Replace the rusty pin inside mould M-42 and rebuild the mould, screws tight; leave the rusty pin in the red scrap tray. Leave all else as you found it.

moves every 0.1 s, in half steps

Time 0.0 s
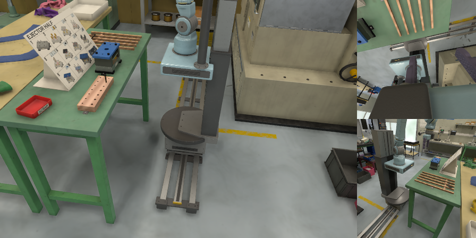C540 R425617698500600500515500599072e497546664

R500500500500500500460
R491516503503492503460
R472542508510478509460
R456566514516464515464
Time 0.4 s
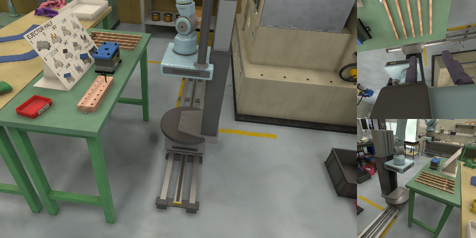C540 R421623699495600504504496600041e495547665

R447580517521456521500
R445586517522452523500
R442588518522450523500
R440588518522450523500
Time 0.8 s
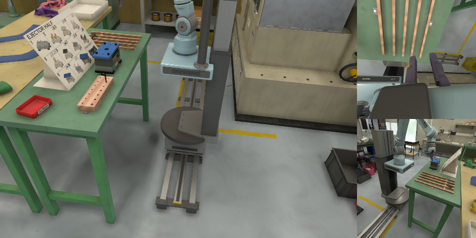C540 R409642703476596515470478593025e488549669

R440588518522450523500
R441584516524450524500
R442578514524450524500
R438572513526452525500
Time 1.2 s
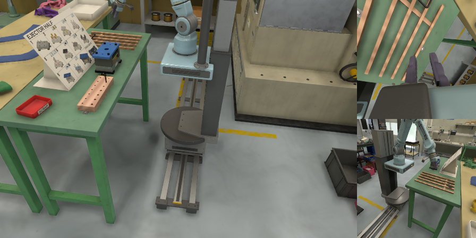C540 R398658706456588518447459574025e476556677

R433568513527456527500
R428566512531458530500
R423564512534462533500
R419558511535462536500
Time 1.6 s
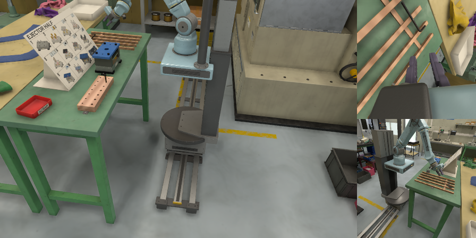C540 R382672709434572519440433544025e458567680

R417552511535462536500
R428544510532466533500
R442536506527472527500
R463522506517482520500
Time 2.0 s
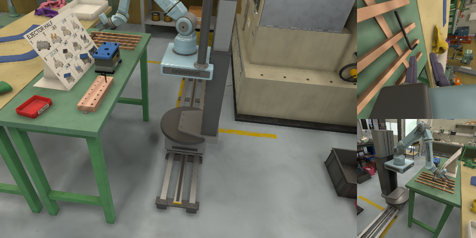C540 R366683711414549513451413509025e442583683

R484510504508492509500
R498500501
hold
hold
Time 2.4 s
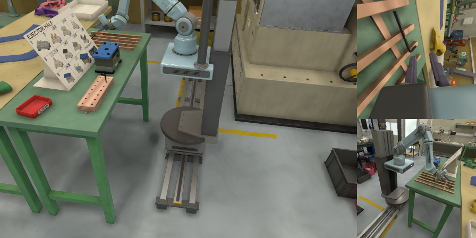C540 R365683711413547512453412506025e441586684

R496512499
R493530496
R489542495499502502500
R487538496
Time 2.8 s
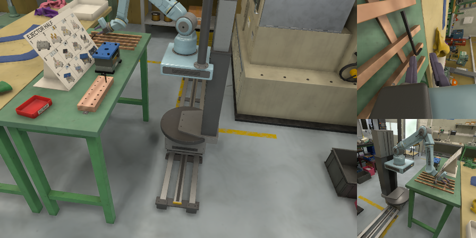C540 R363690710412547513454412507025e437591684

R482530497
R479520500
R479514502
R480510502
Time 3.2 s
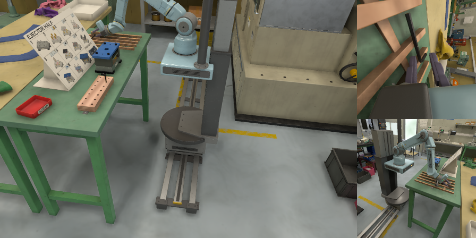C540 R359694710412547513454412507025e434596684

R485506502
R493502502
R498500501
hold
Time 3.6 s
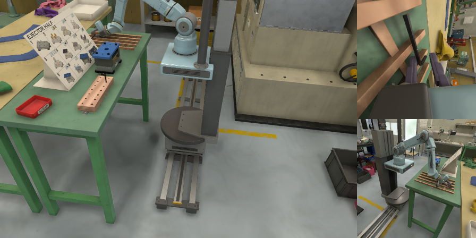C540 R357695711412547513454411507025e433598684

R500498500500500500475
hold
hold
hold
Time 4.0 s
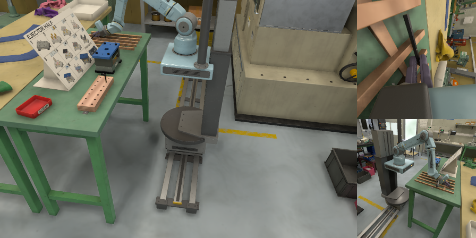C540 R357694711412546513454411507006e433597684

hold
hold
hold
hold
R502486501
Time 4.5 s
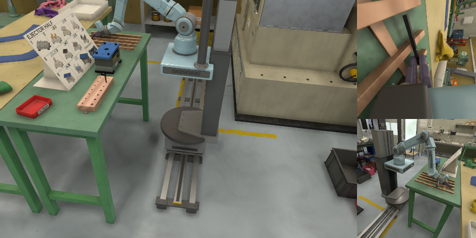C540 R357694711412546513454411507006e433597684

R506470500e518472503
R520450498
R535442494501500498500
R548438492498502491500
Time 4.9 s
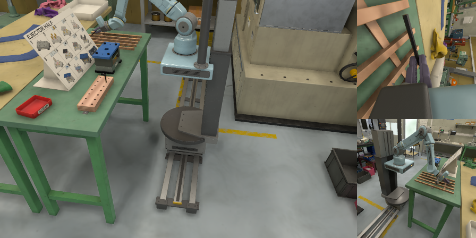C540 R361685710413547513454412507006e439588683

R555444489497506482500
R558452488497512470500
R560462487498516460500
R562466487497520453500
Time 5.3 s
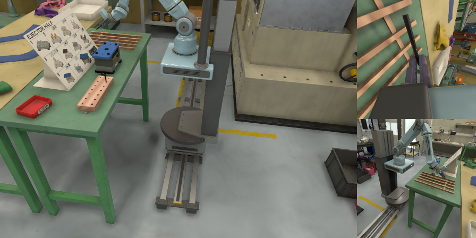C540 R374674708425564518437423513006e450572675

R567464487497520453500
R565464486497518453500
R558464486497518453500
R550468486497518455500
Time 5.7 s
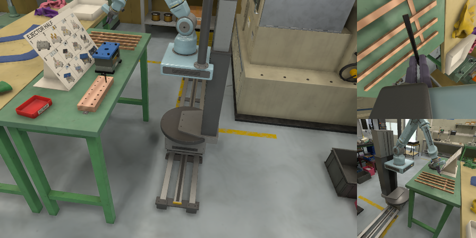C540 R388666705455585526418449525006e461562669

R544470486492518456500e528484512
R540470485482518457500
R536472484471518458500
R532474478466518459500
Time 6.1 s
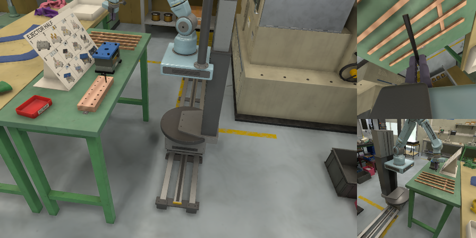C540 R397660701487598518411481541006e466560674

R528472477465518458500
R526470476463518457500
R524470476463520457500
R520472477463520456500
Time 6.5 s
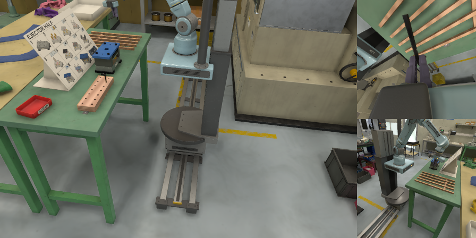C540 R403653696519598491418520553006e463564680

R517472478465518458500
R511480484473514471500
hold
hold
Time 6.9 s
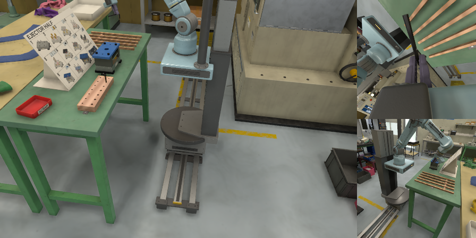C540 R406649693536589471430546554006e458569684

hold
R500500500501500498500 B500501500
B500507500
B500517500
